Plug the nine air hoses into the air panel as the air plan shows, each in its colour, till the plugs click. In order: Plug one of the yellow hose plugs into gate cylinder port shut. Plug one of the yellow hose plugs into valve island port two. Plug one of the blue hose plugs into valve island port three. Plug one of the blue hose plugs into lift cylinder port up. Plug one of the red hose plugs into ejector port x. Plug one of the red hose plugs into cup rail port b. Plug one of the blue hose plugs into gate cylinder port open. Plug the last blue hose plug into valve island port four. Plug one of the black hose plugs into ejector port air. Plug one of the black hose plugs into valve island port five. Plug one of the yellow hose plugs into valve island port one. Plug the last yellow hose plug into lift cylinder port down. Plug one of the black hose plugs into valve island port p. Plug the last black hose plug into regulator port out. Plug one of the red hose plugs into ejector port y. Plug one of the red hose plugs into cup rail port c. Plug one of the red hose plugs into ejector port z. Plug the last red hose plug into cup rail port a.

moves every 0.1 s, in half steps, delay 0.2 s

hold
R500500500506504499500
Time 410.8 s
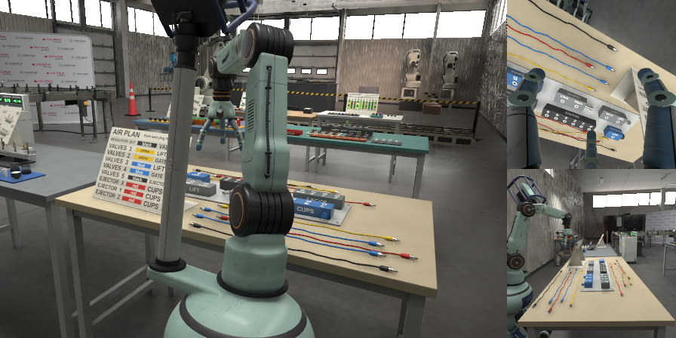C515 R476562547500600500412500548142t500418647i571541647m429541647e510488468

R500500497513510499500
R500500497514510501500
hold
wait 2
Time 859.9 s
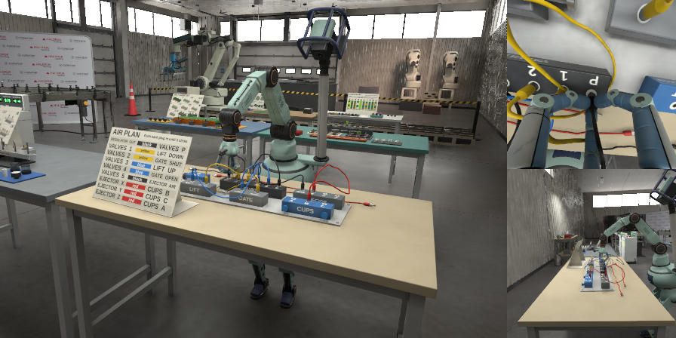C515 R479612636499600500430500571009t500489632i512506632m488507632e517505701

R500524500
R500526500
R500528500
hold
hold
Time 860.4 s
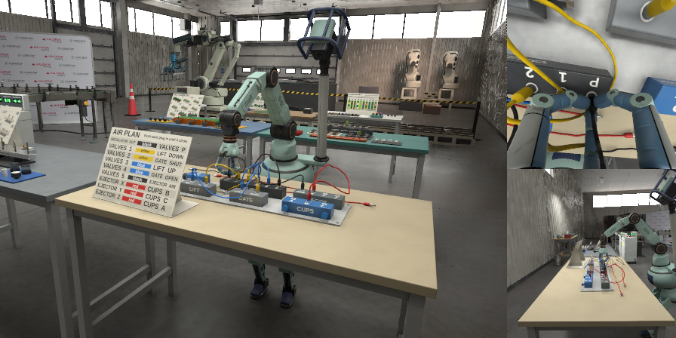C515 R479614636499600500430500571009t500489631i512506632m488506632e517506700

hold
hold
hold
hold
hold
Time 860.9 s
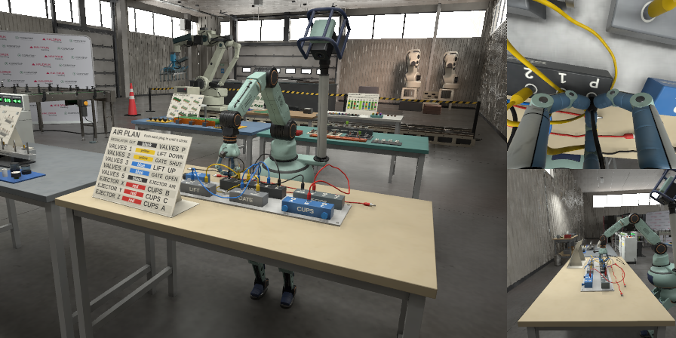C515 R479614636499600500430500571009t500489631i512506631m488506631e517506700

hold
R500518503i481490485
R500516503t500510493i484492488m516492488
R500514503t500500498i496499496m505498496
R500510503t500489500i507505500m494505500
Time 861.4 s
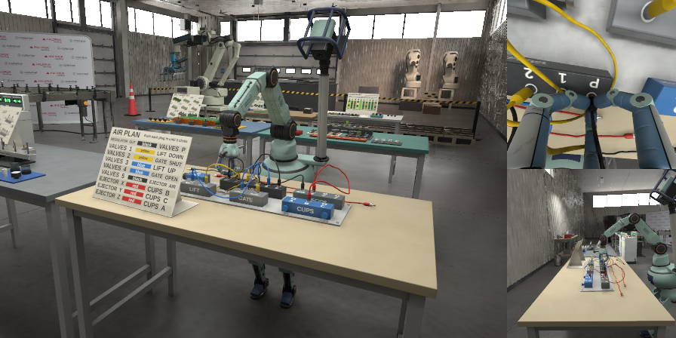C515 R479614636499600500430500571009t500489631i512506631m488506631e517506700

R500508500t500487502i510507502m490507502
R500500500t500486503i511508503m489508503
R500480500t500494501i506505502m490506502
R500462500t500499500i502502500
R500442500
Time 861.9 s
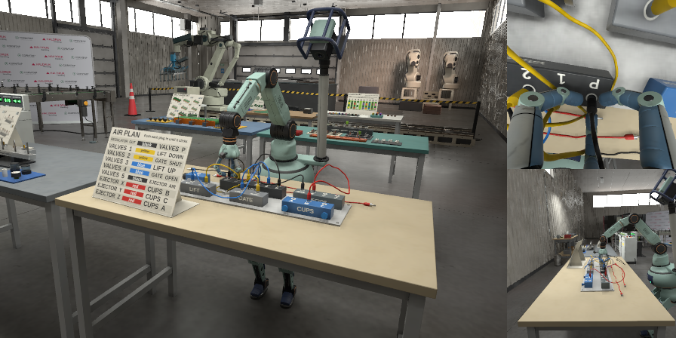C515 R479614637500600501430499571033t500475633i521512633m479512632e517506701

R500428500500496500500i499499500m501499500
R500420500497480498500m503498500
R500424503496462495500
R498434503496448492500
R496446505497440490500
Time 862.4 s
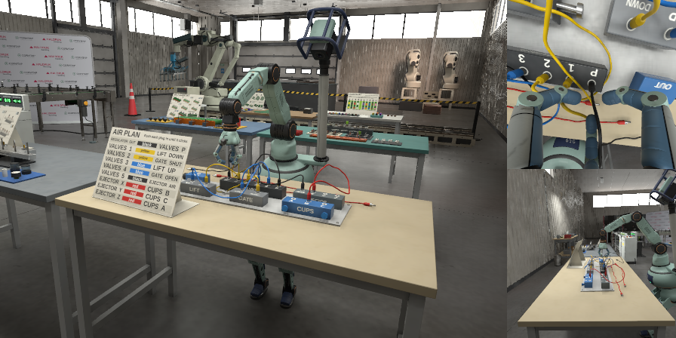C515 R479596637501600499422501563035t500475633i521512633m477513633e520500707

R497456508497436490500
R496460512498432489500
R497464515498432489500
R495466516501434488500
R495468521503434490500
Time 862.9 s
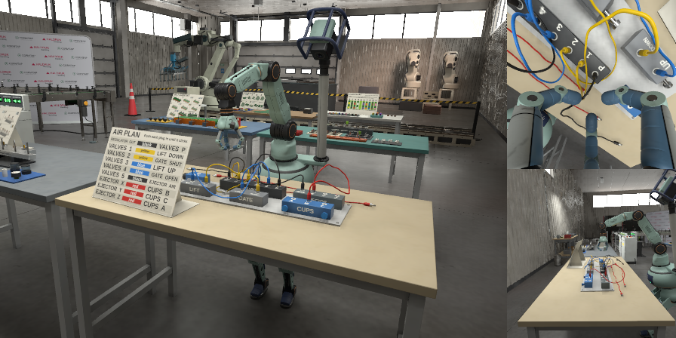C515 R478582639511599499401511508033t500475633i521512633m478513633e519499709

R494470523503434490500
R493474527505434489500
R492480531507434490500
R493482537509434491500
R492484541509434491500
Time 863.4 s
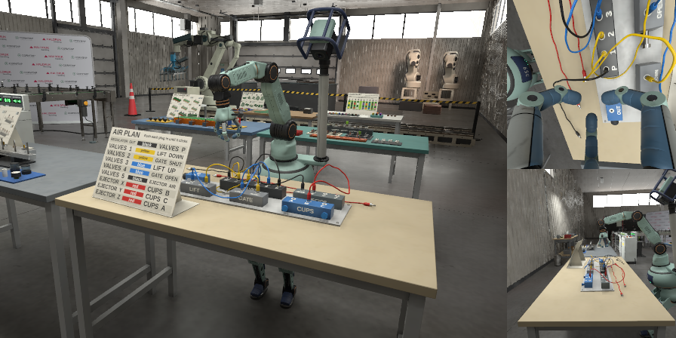C515 R477574646518598510416521449033t500475633i521512633m478513633e517501708

R492490546509436494500
R490494547508444496500
R495498531505466496500
R499500509503488500500
R500500500
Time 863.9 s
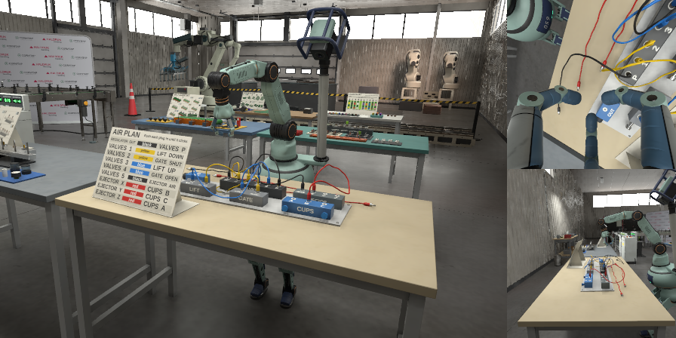C515 R475571658513596526458529414033t500475633i521512633m478513633e518499711

hold
hold
B498497500
B495491500
B492484500
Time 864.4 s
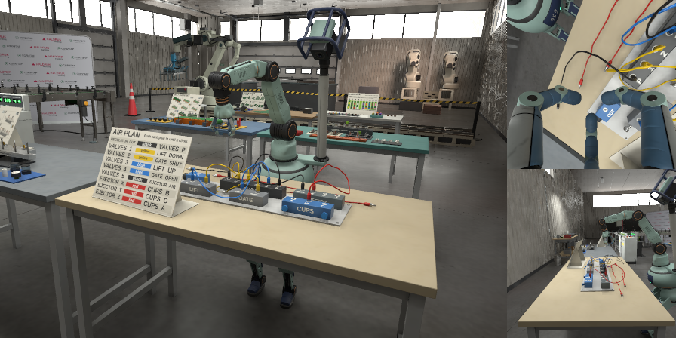C515 R475571658512595527460530413033t500475633i521512633m478513633e518499711

B489478500
B486473500
B484469499
B483467499
B482466500
